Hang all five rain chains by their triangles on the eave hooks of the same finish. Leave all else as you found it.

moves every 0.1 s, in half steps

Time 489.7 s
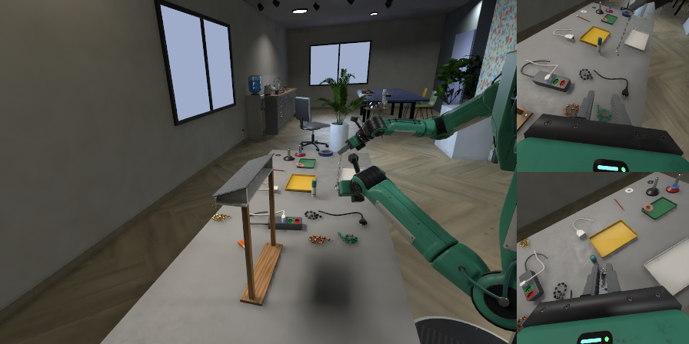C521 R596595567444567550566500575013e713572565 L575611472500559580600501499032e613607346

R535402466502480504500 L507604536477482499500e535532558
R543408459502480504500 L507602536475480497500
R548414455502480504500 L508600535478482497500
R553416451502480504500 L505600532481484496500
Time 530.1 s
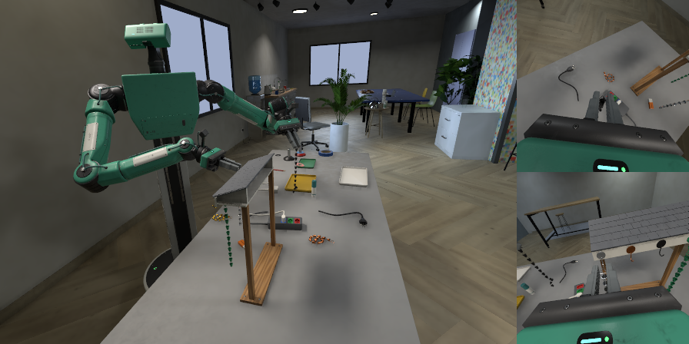C521 R476580476590528467466500406013e336583482 L537578529532574441412500452013e512572648

hold
hold
hold
R496498499
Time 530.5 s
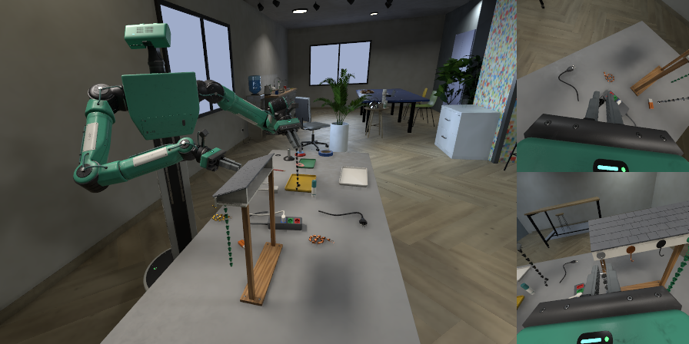C521 R476580476590528467466500406013e336583482 L537578529532574441412500452013e512573648

R494498498
R494496501
hold
hold
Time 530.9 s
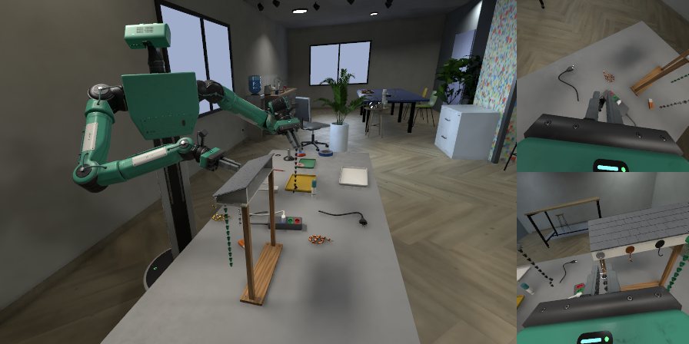C521 R476580476590528467466500406013e336583482 L537578529532574441412500452013e512573648

R507500497
R515500496
R519498496
R519500496
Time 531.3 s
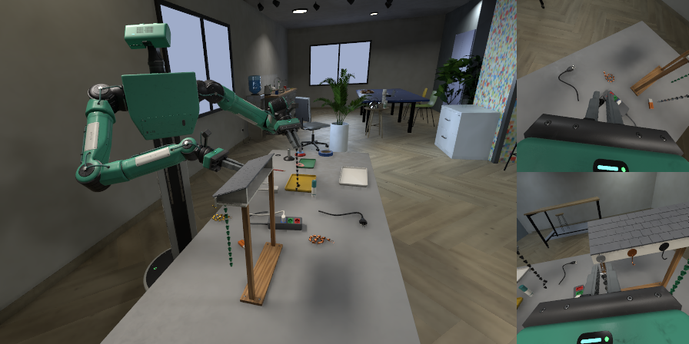C521 R480580475590528467465500406013e339583482 L537578529532574441412500452013e512573648

R511502498
R503504499 L494496501
R500506500
R500508500
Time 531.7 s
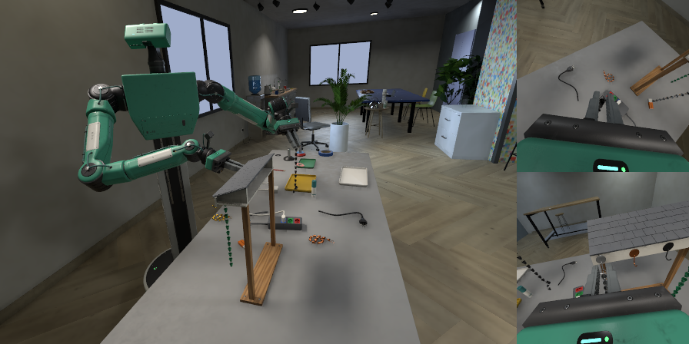C521 R481581474590528467466500406013e341583483 L537578529532574441412500452013e512573648

R502508501
R502506501
hold
R497500501
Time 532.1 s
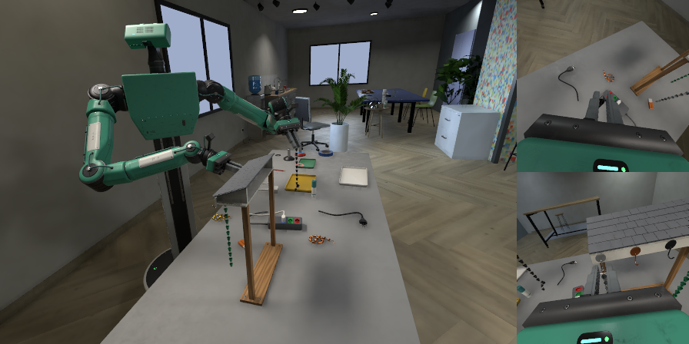C521 R482583474590528467465500406013e341583483 L537578529532574441412500452013e512572648

hold
hold
hold
R496498502500500500519
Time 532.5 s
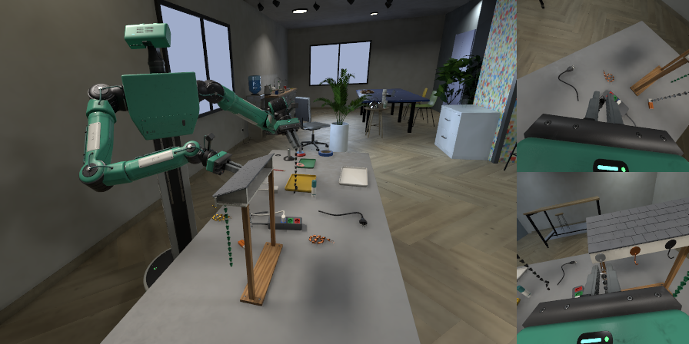C521 R482583474590528467465500406016e341583483 L537578529532574441412500452013e512572648

hold
hold
hold
R494498501
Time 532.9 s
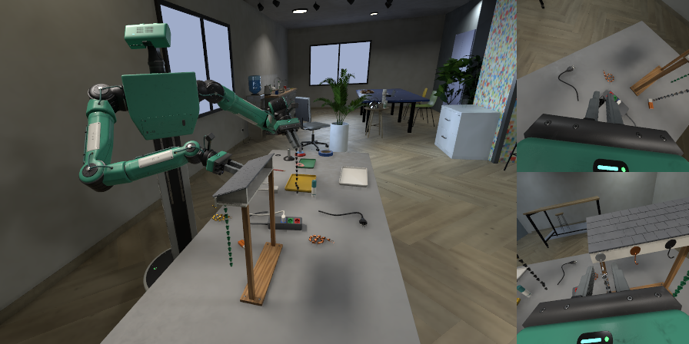C521 R482583474590528467466500406032e341583483 L537578529532574441412500452013e512572648

R488498504
R475498507
R463498511
R452496513
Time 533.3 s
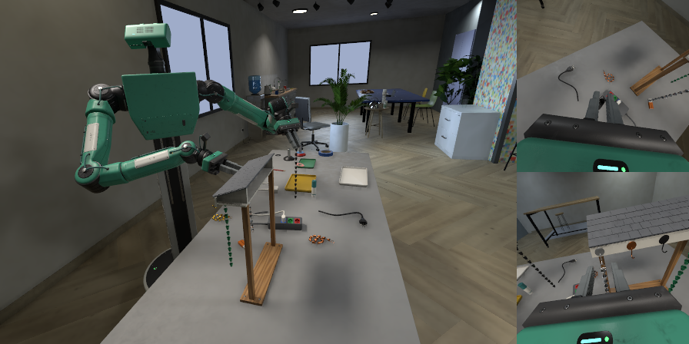C521 R476583476590528467465500406032e337584483 L537578529532574441412500452013e512572648

R448496515
R454498514
R466500511e475510507
R480498508
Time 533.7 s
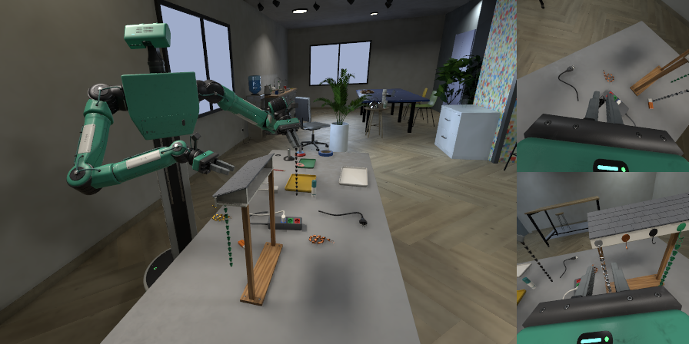C521 R468583478590528467465500406032e329586484 L537578529532574441412500452013e512572648

hold
hold
hold
R494506508502502501500
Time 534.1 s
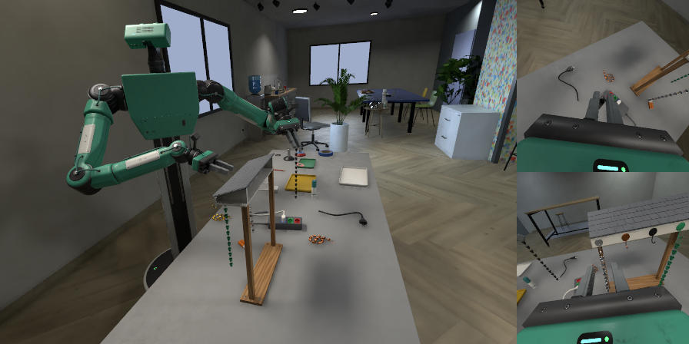C521 R467583479590528467465500406032e328586484 L537578529532574441412500452013e512572648

R490518518502502504500
R487534533502502508500
R484550545504504512500
R482566558507506515500
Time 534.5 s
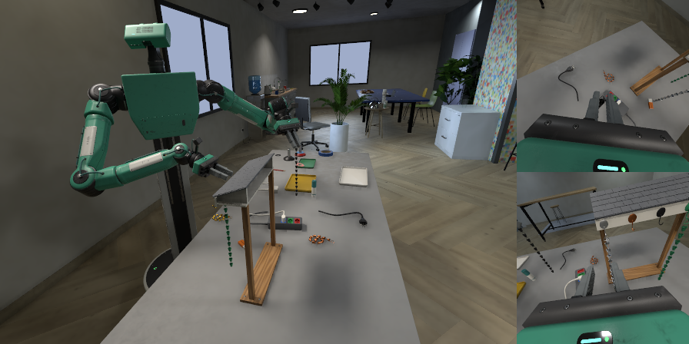C521 R465592486587536465463500407032e328590488 L537578529532574441412500452013e512572648

R479574566508506517500
R476580571508506517500e504540547
R476582571508506517500e504540551
R475582572508508520500e506538551
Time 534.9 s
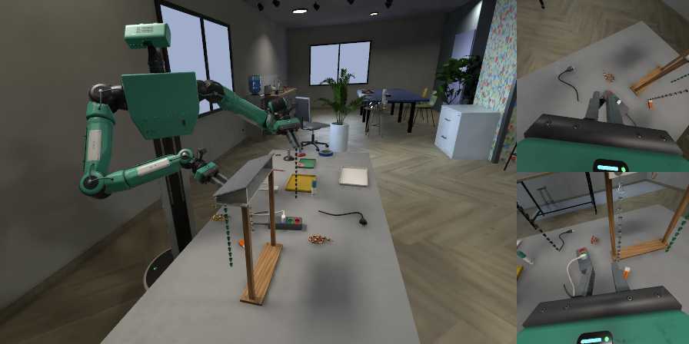C521 R461608499581547464459500409032e328598497 L537578529532574441412500452013e512572648

R476580571508508520500e509534550 L497498501
R476582571509506518500
R476580571509506518500
R477580569509506518500
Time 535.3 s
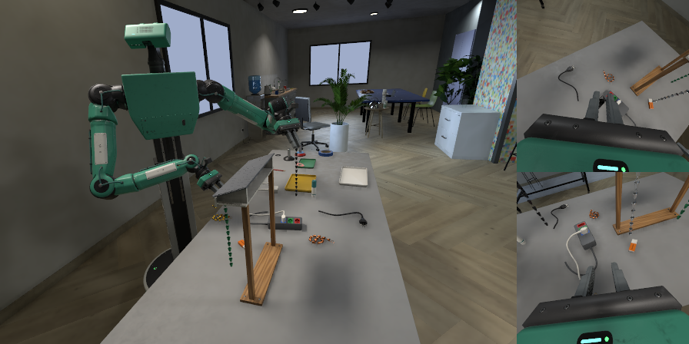C521 R456628517570562464454500411032e330605508 L537578529532574441412500452013e512572647

R479580566509506516500
R485578553508506513500
R491578538506504512500
R501570520503502507500e508514530
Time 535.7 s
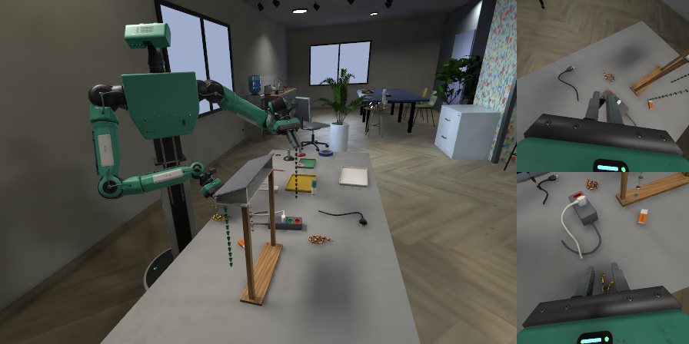C521 R454645527562570465451500413032e331610517 L537578529532574441412500452013e512572647

R504560508501502503500
R504542501
R504522498
R500510500
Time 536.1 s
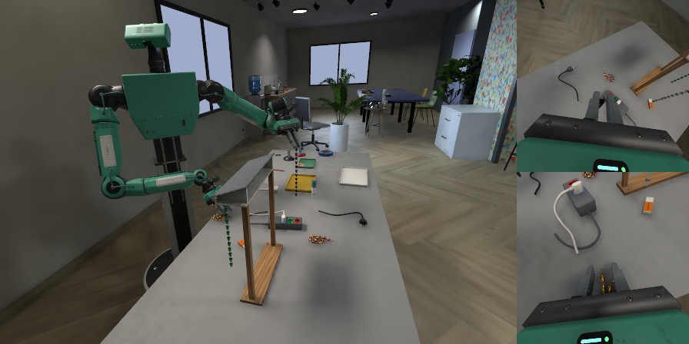C521 R455654527561570464450500413032e332611521 L537578529532574441412500452013e512572647

hold
hold
hold
hold
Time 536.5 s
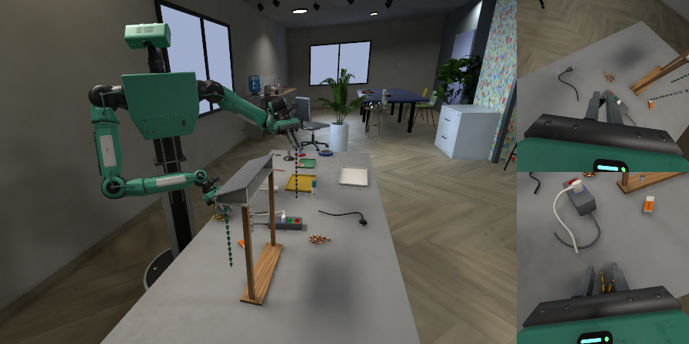C521 R455654527561570464450500413032e332611521 L537578529532574441412500452013e512572647

hold
hold
R503506499500500500495
R507516500500502500490
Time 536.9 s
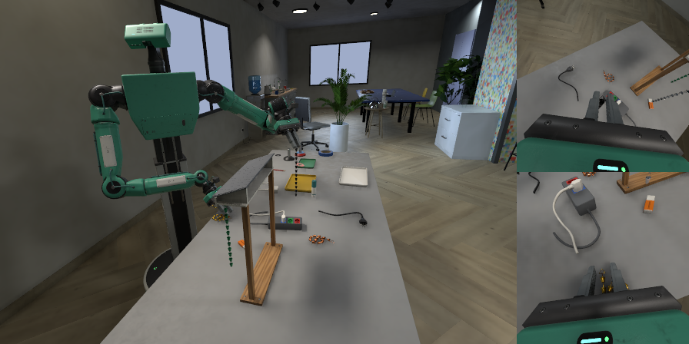C521 R456655527561571464450500413027e333611521 L537578529532574441412500452013e512572647

R509522501500504500500
R508526503
R503520502
R499510502
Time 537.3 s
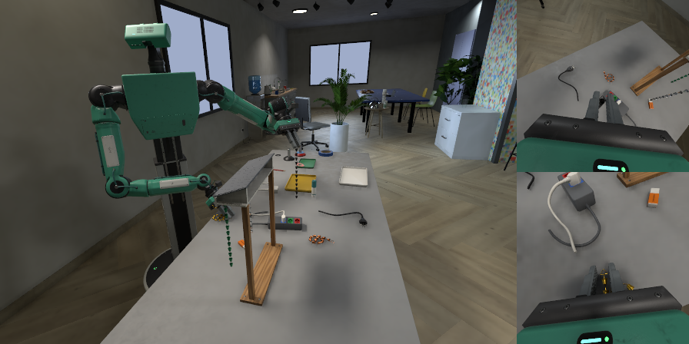C521 R458660527561571463448500414022e335612523 L537578529532574441412500452013e512572647

R497504501
hold
hold
R498498499500502500485
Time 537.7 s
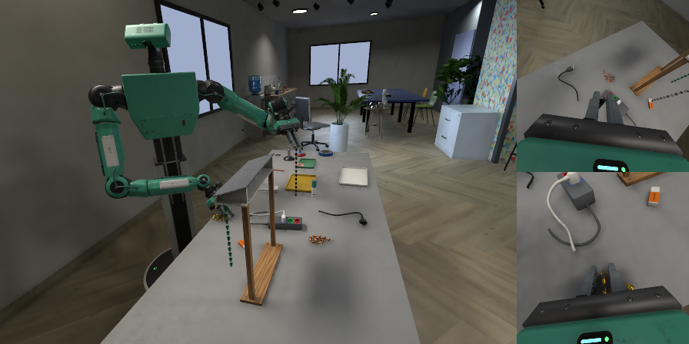C521 R458661527561571463449500414022e335612523 L537578529532574441412500452013e512572647

hold
R499498502
hold
hold
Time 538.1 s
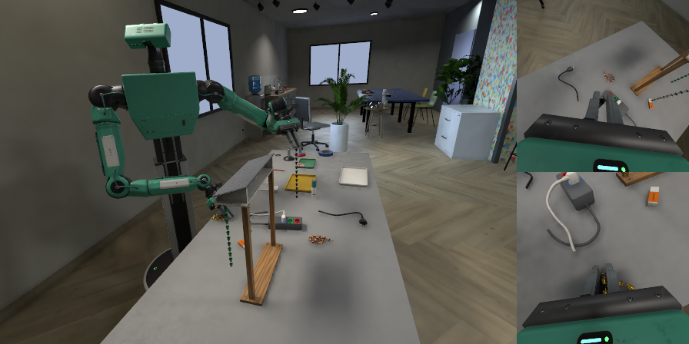C521 R458661527560571463448500415013e335612524 L537578529532574441412500452013e512572647

hold
R496492502
R493484503
R489466505
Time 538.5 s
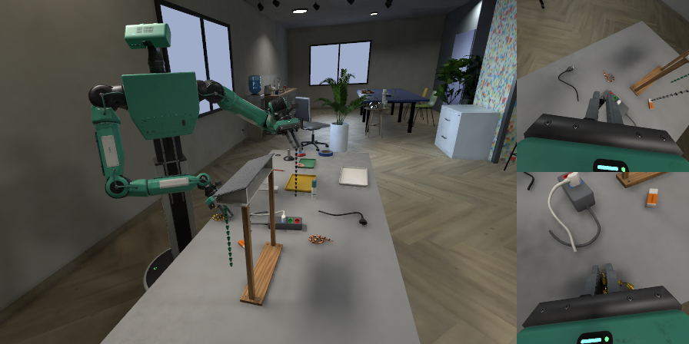C521 R457658527560571463448500415013e335612523 L537578529532574441412500452013e512572647

R485446507
R480424511
R478410514
R479402512499498497500e495496489
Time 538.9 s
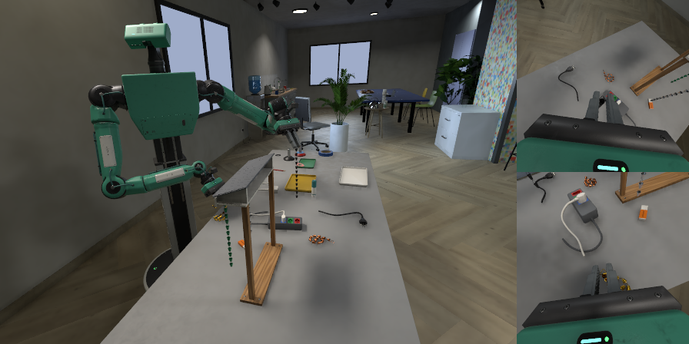C521 R453641530561571463448500414013e333611520 L537578529532574441412500452013e512572647

R482396509498498496500
R485390507496498495500
R493390503496498492500
R496392495494496491500
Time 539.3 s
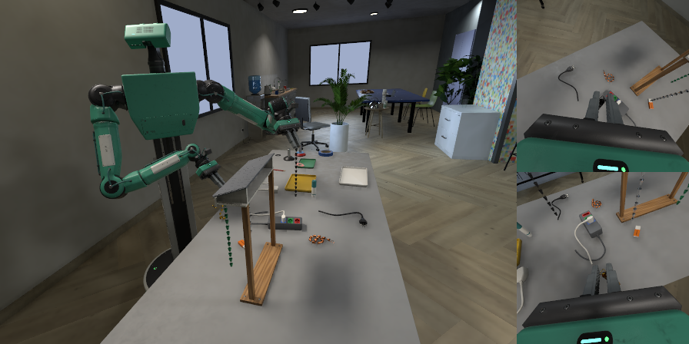C521 R451618530565567463450500413013e334610517 L537578529532574441412500452013e512572647

R497392486494496491500e520484475
R495402472496496492500e515482471
R495408455494496491500e508478460
R494424435495496489500
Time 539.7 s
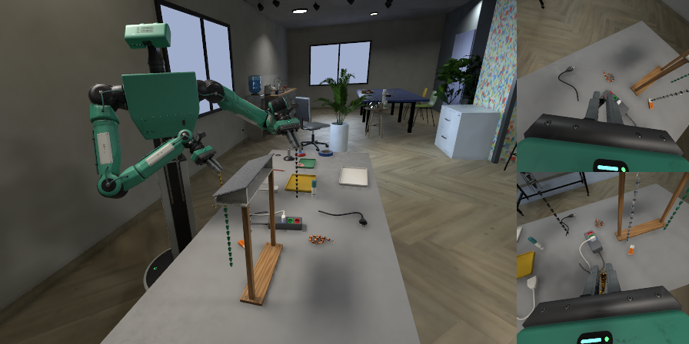C521 R450598523570561463453500412013e336606510 L537578529532574441412500452013e512572647

R493440418495496489500
R494458406495496489500
R493470401495496489500e456468448
R493478398495496489500e451470454
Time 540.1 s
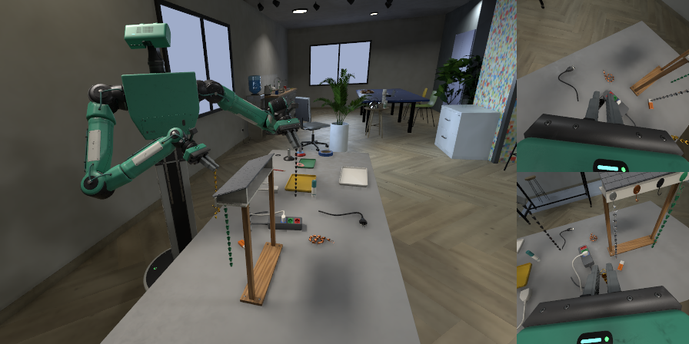C521 R449590502575554463456500410013e329599498 L537578529532574441412500452013e512572647

R492484395494496491500e450466456
R492486392495498489500e451464459
R492486392497498491500e454464461
R492486395497496491500e459464464
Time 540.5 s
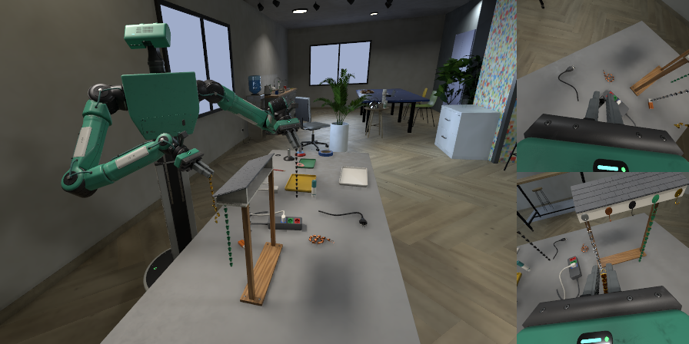C521 R448587482579549463458500409013e319591489 L537578529532574441412500452013e512572648

R492486395495496489500e462462467
R491488397495496489500e466462469
R492486395495496489500e473460469
R492486395497496491500e478458468
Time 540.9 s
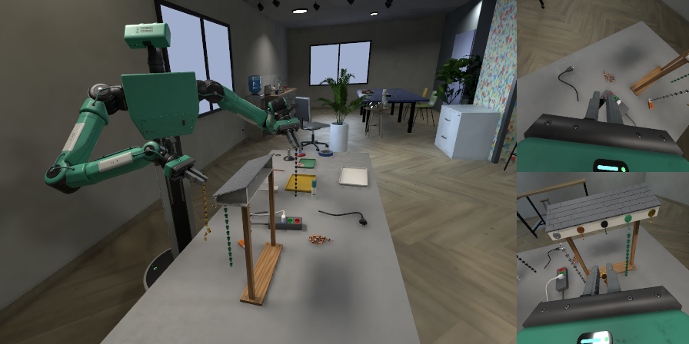C521 R447584456584540464461500408013e311583482 L537578529532574441412500452013e512572648

R492486395496496492500e483452464
R492486392494496491500e482428451
R491486397495496489500e485408444
R493486398497496491500e494398445
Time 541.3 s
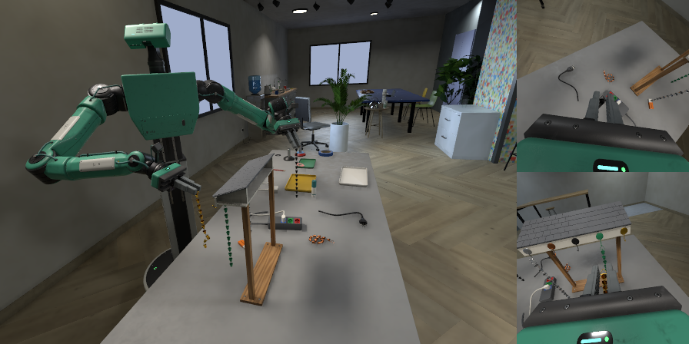C521 R446582433588533466464500407013e307568472 L537578529532574441412500452013e512573648

R496488403497496491500e510398451
R507488415497498493500e528410459
R521490434498498496500
R532492457
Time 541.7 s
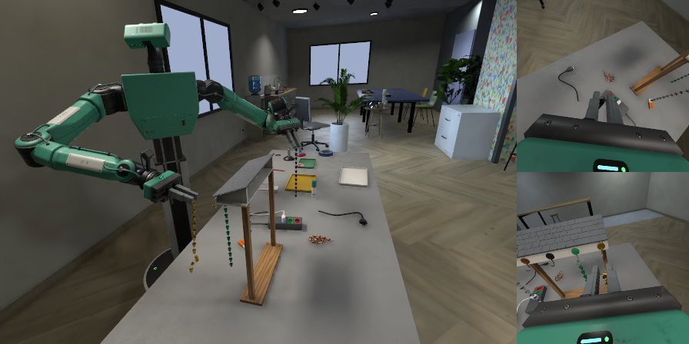C521 R450580415590528467466500406013e312549463 L537578529532574441412500452013e511572648

R536494476498500499500
R530496489
R518498495
R506500499
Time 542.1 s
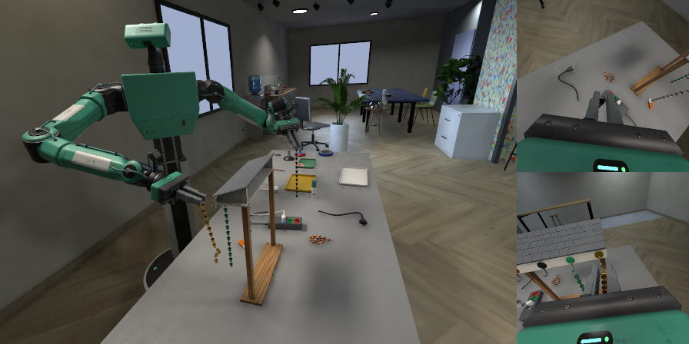C521 R456580413590528467466500406013e320546461 L537578529532574441412500452013e511572648

R499498502
hold
hold
hold
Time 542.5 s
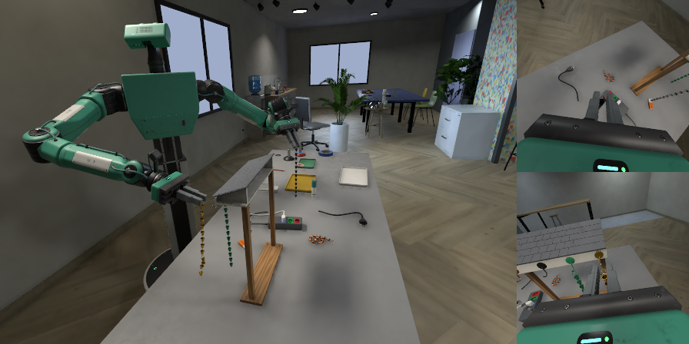C521 R456580413590528467466500406013e320546461 L537578529532574441412500452013e511572648

hold
hold
R503498502
R510498500
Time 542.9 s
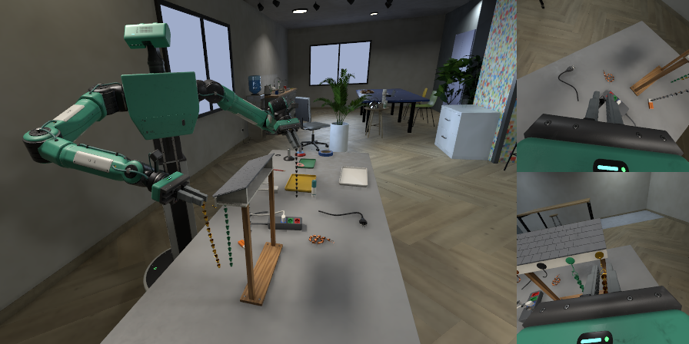C521 R457580413590528467466500406013e321546461 L537578529532574441412500452013e511572648

R517498500
R520498499
R517498500
R513498499
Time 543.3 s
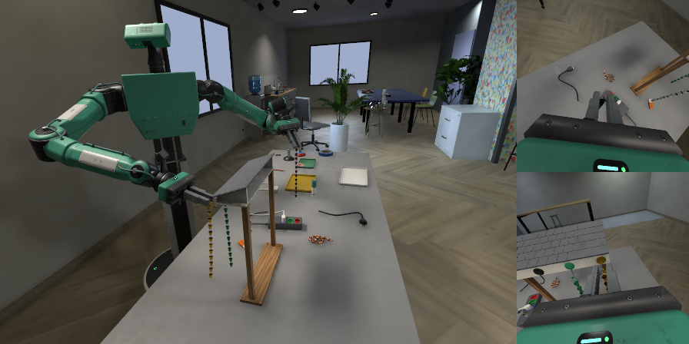C521 R461580412590528467466500406013e325545461 L537578529532574441412500452013e511572648

R506502502
R502504501
R500508500
R500508500
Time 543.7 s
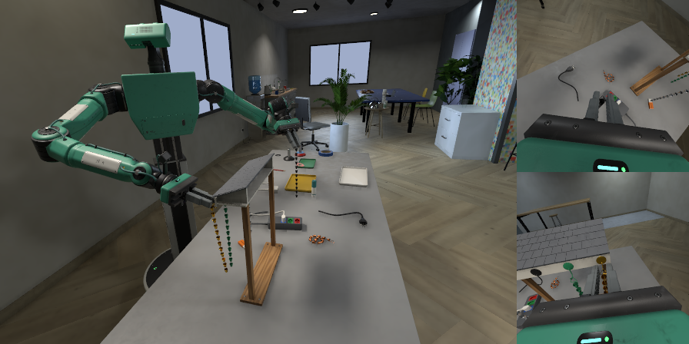C521 R462581412590528467466500406013e327545461 L537578529532574441412500452013e511572648

R502508501
R501506503
hold
hold
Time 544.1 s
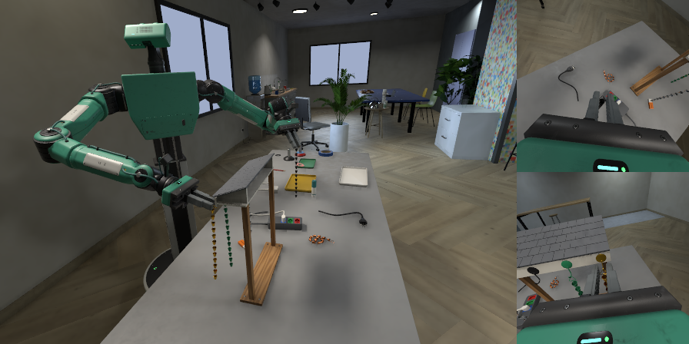C521 R463583412590528467466500406013e328546462 L537578529532574441412500452013e511572648

hold
R497498501
hold
hold
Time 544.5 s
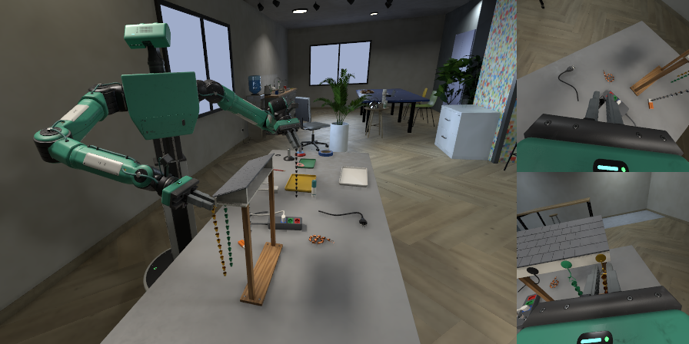C521 R463583411590528467466500406013e328546462 L537578529532574441412500452013e511572648

hold
R496498502500500500518
hold
hold
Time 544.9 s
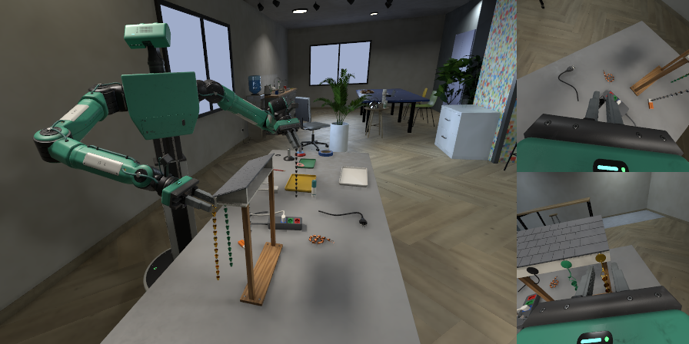C521 R463583411590528467466500406032e328546462 L537578529532574441412500452013e511572648

hold
R493496503
R487496505
R476498510
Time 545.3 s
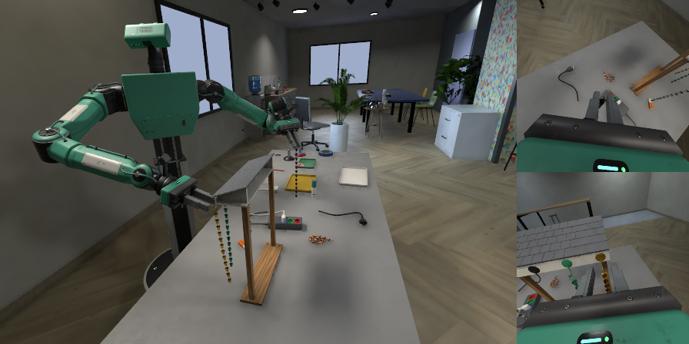C521 R462583412590528467466500406031e327546462 L537578529532574441412500452013e511572648

R462500513
R452500513
R450498516
R454498517
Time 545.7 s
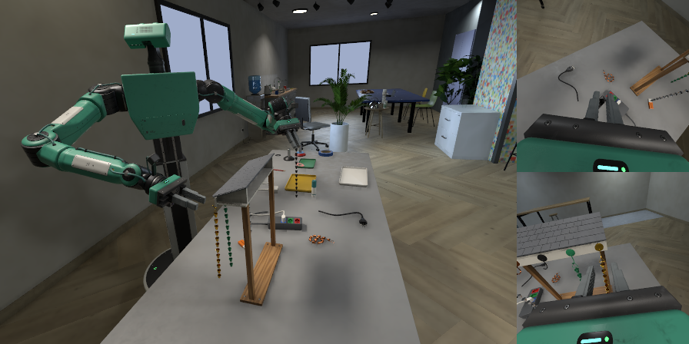C521 R452583415590528467466500406031e317549463 L537578529532574441412500452013e511572648

R467498513
R480498508
R491498503
hold
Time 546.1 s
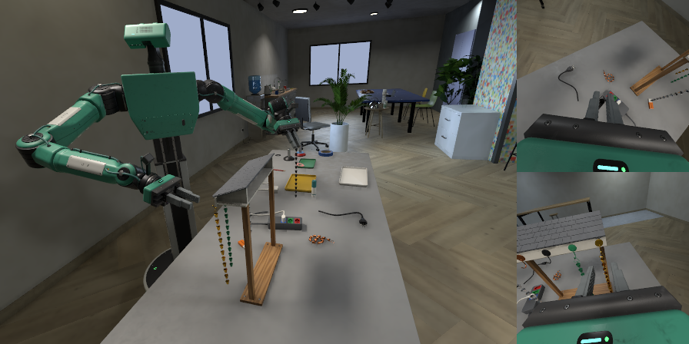C521 R449583416590528467466500406031e312550463 L537578529532574441412500452013e511572648

hold
hold
hold
hold
